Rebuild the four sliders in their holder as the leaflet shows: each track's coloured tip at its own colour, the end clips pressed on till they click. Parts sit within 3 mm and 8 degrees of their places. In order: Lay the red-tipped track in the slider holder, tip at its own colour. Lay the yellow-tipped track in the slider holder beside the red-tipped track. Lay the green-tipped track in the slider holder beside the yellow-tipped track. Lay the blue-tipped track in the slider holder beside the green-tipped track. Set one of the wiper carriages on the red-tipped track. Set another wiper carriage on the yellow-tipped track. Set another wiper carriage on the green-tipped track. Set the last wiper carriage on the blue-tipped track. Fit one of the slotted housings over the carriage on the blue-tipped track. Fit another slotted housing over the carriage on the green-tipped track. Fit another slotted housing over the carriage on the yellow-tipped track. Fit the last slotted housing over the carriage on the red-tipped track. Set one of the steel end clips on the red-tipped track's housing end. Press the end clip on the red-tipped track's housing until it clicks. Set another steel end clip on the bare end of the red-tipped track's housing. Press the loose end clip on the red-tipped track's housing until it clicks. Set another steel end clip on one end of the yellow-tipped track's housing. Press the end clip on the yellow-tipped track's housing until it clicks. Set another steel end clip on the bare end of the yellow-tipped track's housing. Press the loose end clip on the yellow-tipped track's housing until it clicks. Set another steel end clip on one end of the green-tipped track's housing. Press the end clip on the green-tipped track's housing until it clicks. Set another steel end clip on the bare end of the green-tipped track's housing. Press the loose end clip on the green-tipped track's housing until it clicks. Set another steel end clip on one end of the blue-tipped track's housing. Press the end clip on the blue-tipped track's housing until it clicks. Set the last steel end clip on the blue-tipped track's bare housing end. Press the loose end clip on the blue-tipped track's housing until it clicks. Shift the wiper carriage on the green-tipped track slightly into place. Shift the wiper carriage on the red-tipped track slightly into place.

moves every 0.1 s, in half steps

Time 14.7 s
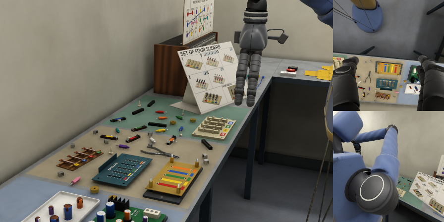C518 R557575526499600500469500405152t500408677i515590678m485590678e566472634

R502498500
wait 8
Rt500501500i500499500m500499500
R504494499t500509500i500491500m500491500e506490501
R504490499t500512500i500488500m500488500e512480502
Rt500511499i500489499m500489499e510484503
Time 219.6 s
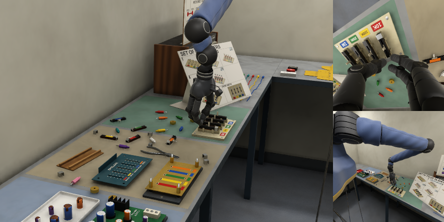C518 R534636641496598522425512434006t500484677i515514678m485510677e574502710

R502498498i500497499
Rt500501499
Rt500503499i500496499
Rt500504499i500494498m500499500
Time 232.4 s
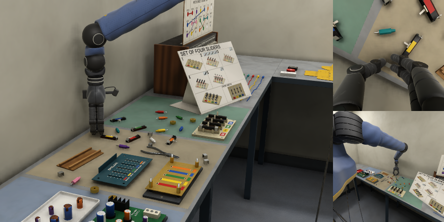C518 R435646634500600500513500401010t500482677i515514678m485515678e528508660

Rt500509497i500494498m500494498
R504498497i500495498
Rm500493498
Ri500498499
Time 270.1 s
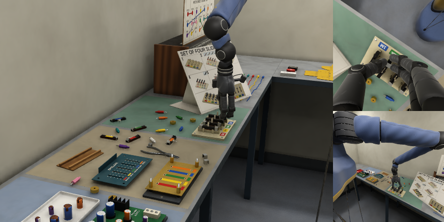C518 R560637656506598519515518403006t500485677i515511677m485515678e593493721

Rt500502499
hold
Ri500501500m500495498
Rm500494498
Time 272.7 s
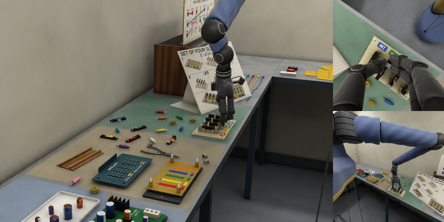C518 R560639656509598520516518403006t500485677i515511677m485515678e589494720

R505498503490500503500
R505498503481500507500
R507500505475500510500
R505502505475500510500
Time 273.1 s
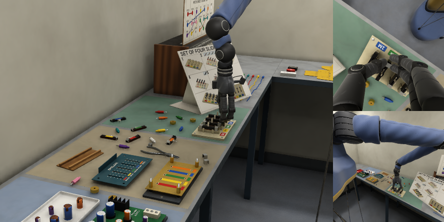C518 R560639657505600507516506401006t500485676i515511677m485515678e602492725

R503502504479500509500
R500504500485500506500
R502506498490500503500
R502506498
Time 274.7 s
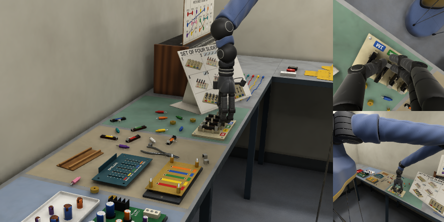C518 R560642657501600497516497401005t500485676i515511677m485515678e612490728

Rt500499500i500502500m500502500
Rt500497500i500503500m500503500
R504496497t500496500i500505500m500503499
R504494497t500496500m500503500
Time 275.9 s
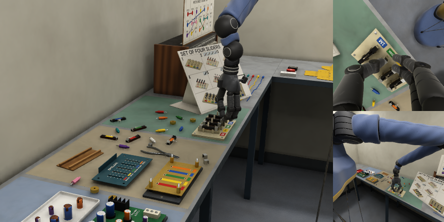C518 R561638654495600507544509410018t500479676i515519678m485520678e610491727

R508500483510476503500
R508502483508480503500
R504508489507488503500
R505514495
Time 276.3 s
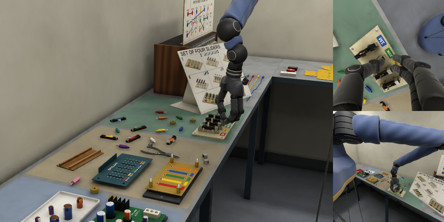C518 R561639652492599512554515417017t500480676i515519678m485520678e604493726

R504514497
R504518499
R504522499
R506526499
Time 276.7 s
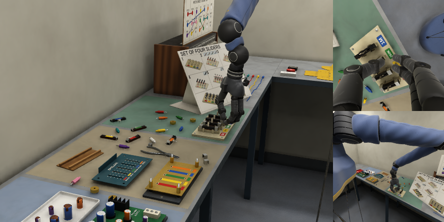C518 R562640652490599514554517417018t500479675i515519678m485520678e603493725

Rt500499502
Rt500500503
hold
hold
R504510499t500499504
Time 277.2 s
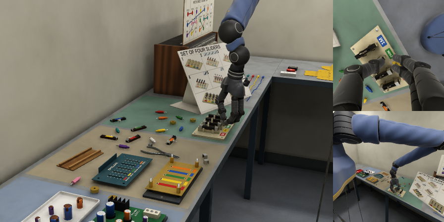C518 R562640652490598515554518417017t500480675i515519678m485520678e602494725

R504492497
R497470494493504495500
R484448488493508497500
R457450468496518499500t500500499
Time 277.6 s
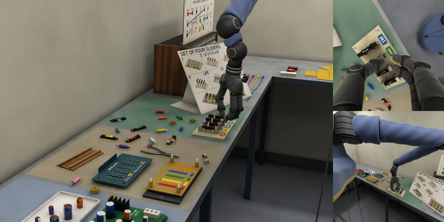C518 R560634651492599512552514416019t500478679i515519678m485520678e605492726

R428468450496530501500t500501498e425500472
R406486439494540501500e403504460
R398496438494544501500e403508456
R400502438492548499500e408510453
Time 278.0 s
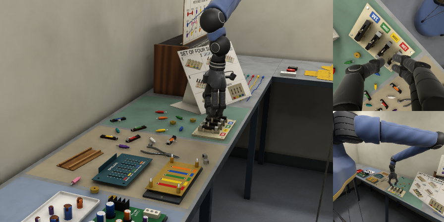C518 R542631640494599509528511404018t500479677i515519678m485520678e586493718

R402500439492552501500e414508450
R404498439494554501500
R404500437494556501500
R402500437494556501500
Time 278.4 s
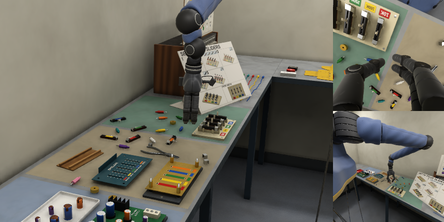C518 R521631627497600506489505401018t500479677i515519678m485520678e567495706

R402500437494554501500e429512444
R402500437494550501500e431508441
R404502439494546501500
R413510446496540501500
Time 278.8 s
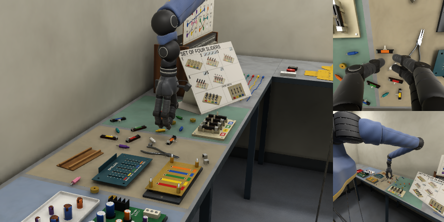C518 R499632614499600502453501412018t500479677i515519678m485520678e552498694

R426518452496532501500
R446528463498524500500
R464534475498516500500
R482534486e482518476
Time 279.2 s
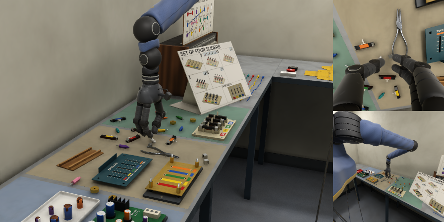C518 R487638606501600500437501422018t500479677i515519678m485520678e543503683

R493526495500502502500
R502512498
hold
hold
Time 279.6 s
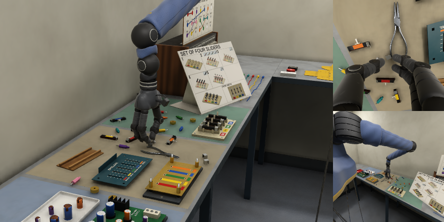C518 R485642605500600500436500423018t500479677i515519678m485520678e542504682

hold
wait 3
R502498498
R502502498
R502506498
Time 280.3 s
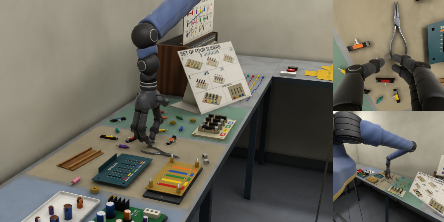C518 R485642605500600500437500423018t500479677i515519678m485520678e542505682

R502506500500498500500
R502506500
R502506500
R502508500
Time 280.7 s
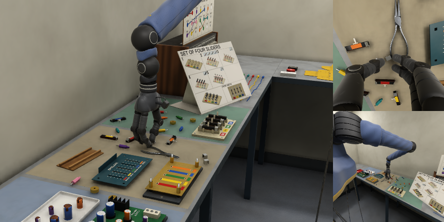C518 R485644605500600500437500422018t500479677i515519678m485520678e542506681

R502508500
R502506498
R502504498
R502504498
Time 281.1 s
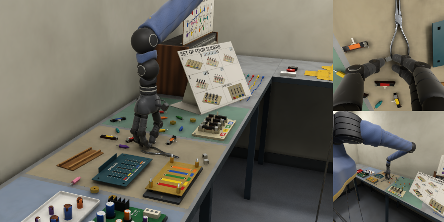C518 R485646605500600500437500422018t500479677i515519678m485520678e542507681

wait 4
Rt500499499
hold
hold
R504496499i500499500m500499500
Rt500504501i500495500m500495500
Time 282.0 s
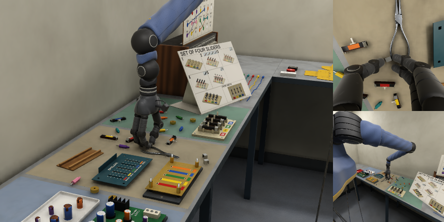C518 R485647606500600500437500422018t500478676i515519678m485519678e542507681

hold
Rt500504500m500495500
Rt500502499i500498499m500499499
Rt500504498i500496498m500498499
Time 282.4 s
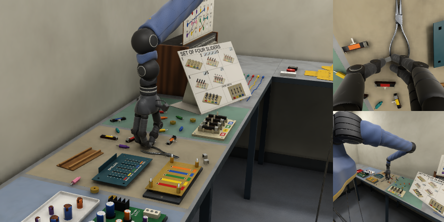C518 R485647606500600500437500422010t500482677i515515678m485514678e542507681

Rt500505498i500495498m500497499
Rt500506498i500495498m500496499
Rt500506498i500494498m500496499
Rt500506498i500493498m500497499
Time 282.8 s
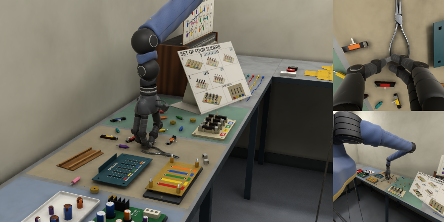C518 R485647606500600500437500422006t500484676i515515678m485511677e542507681

hold
hold
R502488498i500492497
R502472498
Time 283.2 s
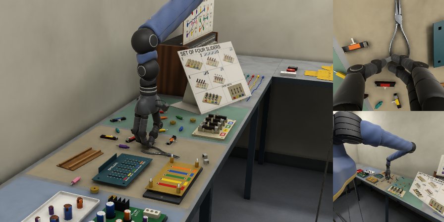C518 R485646606500600500437500422005t500485676i515515678m485509676e542507681

R507452503
R516438512
R535438531502502500500
R556446554504504499500
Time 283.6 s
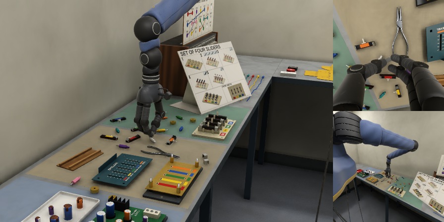C518 R488635609500600501437500422005t500485676i515515678m485509676e546502687

R573464572506504499500e558474562
R582482579506506497500e564480563
R584492581506506497500e567486561
R587496582506506497500
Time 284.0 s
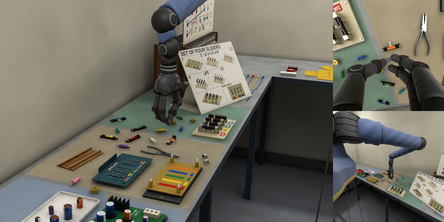C518 R505631625500600504434503425005t500485676i515515678m485509676e560497701

R587496582508506499500
R587496582508506499500
R584494581506506499500
R585494583506506497500
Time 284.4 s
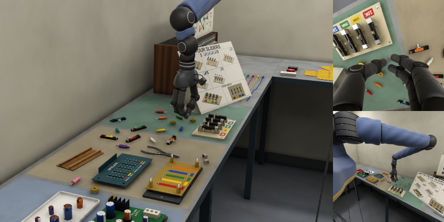C518 R522630643501600508431507428005t500485676i515515678m485509676e578495713

R582498579506506497500
R573502570504504499500
R561510556504502499500
R549518545
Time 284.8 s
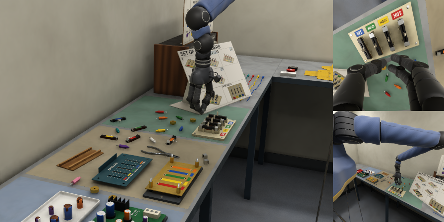C518 R537631659502599511429509431005t500485676i515515678m485509676e595493722

R532522528
R516522514
R506516501
R502506498
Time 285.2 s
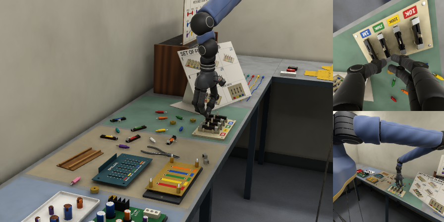C518 R542636663502599512429510431005t500485676i515515678m485509676e598493723

hold
hold
hold
hold
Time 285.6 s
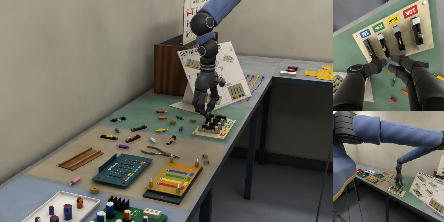C518 R542637663502599512429510431005t500485676i515515678m485509676e598493723

hold
R502498498500502500500i500491497m500499500
R502502498496504503500
R502506498494504503500
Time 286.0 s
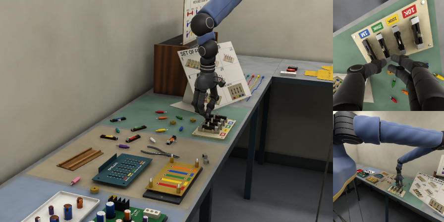C518 R542637663502599510427508432004t500485676i515514678m485508676e598493724

R502506500
R502504500498500500500
R502502498
R504500499
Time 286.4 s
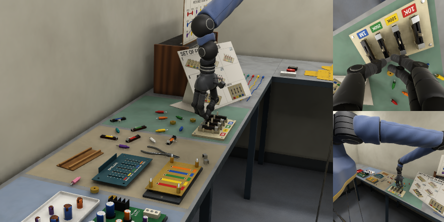C518 R541639663502600509427507432004t500485676i515514678m485508676e599494724

R504498501498500500500
R505496503494500503500
R505498503485500506500
R507500505477500509500
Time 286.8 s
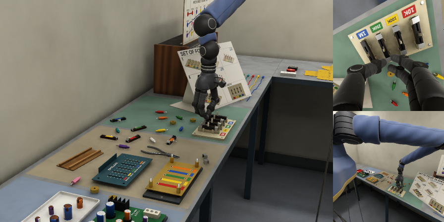C518 R542639664499600502427501432004t500485676i515514678m485508676e604492726

R505500505475500510500
R505502503477500509500
R502504500485500506500
R500504500
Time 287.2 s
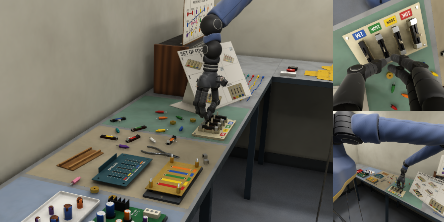C518 R542640664494599489427488432004t500485676i515514678m485508676e614489729

R499504496
R502506498502500500500
R504504497504500499500
R504504497
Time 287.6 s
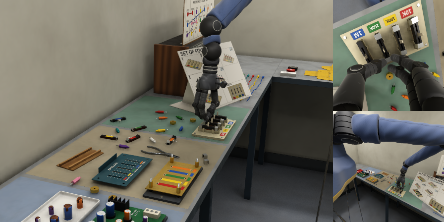C518 R542642664494599490427489432004t500485676i515514678m485508676e613490729

R504502497
R504504499
R502496500
hold
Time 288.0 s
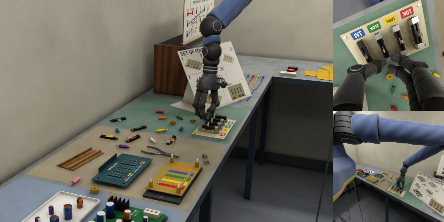C518 R542642664494599490427489432004t500485676i515514678m485508676e613490728

hold
hold
Rt500504499i500491496
hold
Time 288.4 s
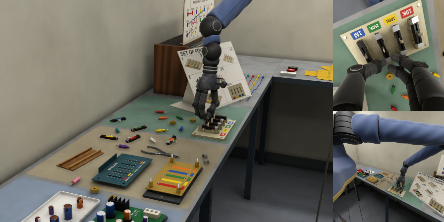C518 R542642664494599490427489432004t500485676i515514678m485508676e613490728

R504498497t500502499i500495498
Rt500501500i500500501
Rt500499499i500502500m500502500
Rt500497500i500503500m500503500
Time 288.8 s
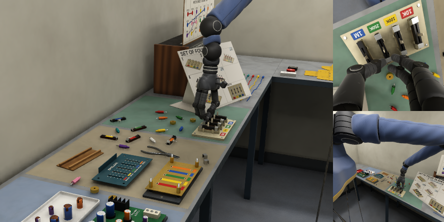C518 R542642664494599490427489432007t500483676i515516678m485509676e613490728

Rt500496500i500504500m500505500
Ri500503500
Rt500499500m500506501
Rt500499500m500506501
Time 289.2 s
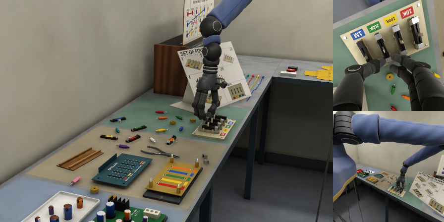C518 R542642664494599490427489432014t500480676i515519678m485515677e613490728

hold
Rm500503501
Rm500502501
hold
R502490498500502500500
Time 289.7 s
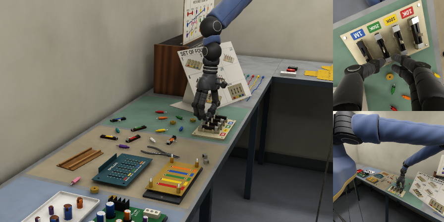C518 R542642664495599490427489432017t500480676i515519678m485519678e613490728

R502476498502506498500
R500470498503512493500
R497476496506522489500
R493488493510528486500
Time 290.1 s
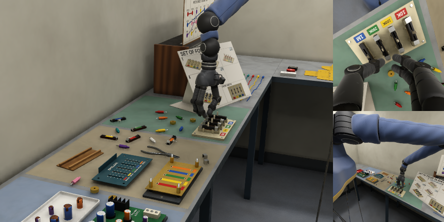C518 R542637664499600494419495441017t500480676i515519678m485519678e612490728

R490494489512530484500
R488498486512530484500
R488498486512530486500
R488498488512530488500
